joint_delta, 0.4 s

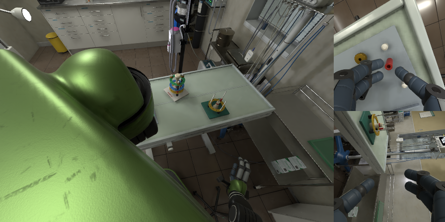R joints -24 -35 144 0 -68 0, 407 -71 198, 90 40 -17, 16 7 99, 49, tips 0 -34 145, 12 33 146, -12 33 146. L joints 83 47 42 28 -66 127, 199 893 65, -6 -5 -100, 81 59 -8, 18, tips 0 18 146, 12 -17 147, -12 -17 147. Torso joints 655. Base. Head 52 57. Camera 74 58 812, 34 43 -84, 79 -62 0

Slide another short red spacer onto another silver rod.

Rt500500500i500500500m500500500 L500496487507518489501t500500500i500500500m500499500 B500500500
